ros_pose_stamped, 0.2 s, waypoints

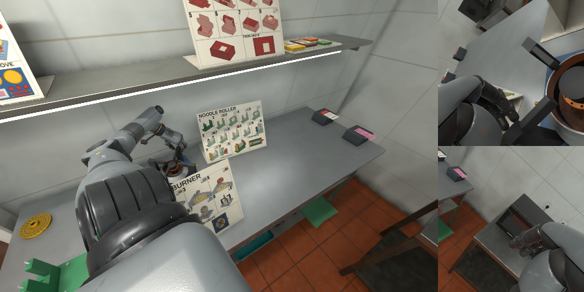R 511 -330 586, 0 0 -100, 100 0 0, 96, tips 17 -13 122, 29 106 123, 6 107 125, -18 107 121. L 298 737 136, 17 20 -96, -73 68 1, 29, tips 17 -23 124, 26 -70 124, 6 -69 125, -13 -41 67. Base. Head 54 43. Camera 99 68 768, 43 60 -68, 81 -58 0
right_pose: {position: {x: 0.5109, y: -0.3296, z: 0.5860}, orientation: {x: 0.707, y: 0.707, z: 0.000, w: 0.000}}
right_gripper: {position: 0.0960}
right_thumb: {thumb_x: 0.0168, thumb_y: -0.0127, thumb_z: 0.1219}
right_index: {index_x: 0.0291, index_y: 0.1060, index_z: 0.1235}
right_middle: {middle_x: 0.0056, middle_y: 0.1070, middle_z: 0.1246}
right_ring: {ring_x: -0.0180, ring_y: 0.1068, ring_z: 0.1211}
left_pose: {position: {x: 0.2981, y: 0.7374, z: 0.1364}, orientation: {x: -0.394, y: 0.909, z: 0.059, w: 0.121}}
left_gripper: {position: 0.0295}
left_thumb: {thumb_x: 0.0172, thumb_y: -0.0233, thumb_z: 0.1235}
left_index: {index_x: 0.0256, index_y: -0.0698, index_z: 0.1244}
left_middle: {middle_x: 0.0056, middle_y: -0.0686, middle_z: 0.1246}
left_ring: {ring_x: -0.0131, ring_y: -0.0407, ring_z: 0.0668}
base: {forward: 0.0000, left: 0.0000, turn_left: 0.000}
head: {pan: 0.951, tilt: 0.749}

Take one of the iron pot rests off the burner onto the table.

right_pose: {position: {x: 0.5108, y: -0.3302, z: 0.5859}, orientation: {x: 0.707, y: 0.707, z: 0.000, w: 0.000}}
left_pose: {position: {x: 0.3000, y: 0.7401, z: 0.1241}, orientation: {x: -0.394, y: 0.909, z: 0.061, w: 0.121}}
left_gripper: {position: 0.0223}
left_thumb: {thumb_x: 0.0172, thumb_y: -0.0272, thumb_z: 0.1235}
left_index: {index_x: 0.0256, index_y: -0.0658, index_z: 0.1244}
left_middle: {middle_x: 0.0056, middle_y: -0.0637, middle_z: 0.1246}
left_ring: {ring_x: -0.0130, ring_y: -0.0402, ring_z: 0.0663}
